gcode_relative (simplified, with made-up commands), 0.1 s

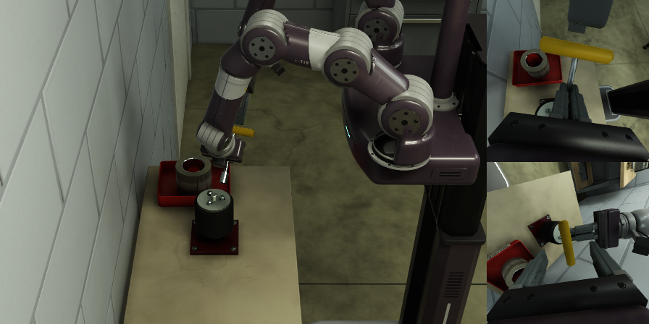R 405 -115 303, 17 71 -68, 13 67 73, 78. L 423 -36 235, -12 -64 -76, -97 23 -4, 8. Base. Camera 385 1450 1367, 0 -79 -61, -100 0 0

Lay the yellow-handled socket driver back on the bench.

T1 G91 G1 X-3.8 Y-10.5 Z5.0 A-6.3 B1.1 C1.8 S93.8
T2 G91 G1 X2.0 Y18.3 Z-6.3 A6.8 B-2.2 C-2.8 S0.0
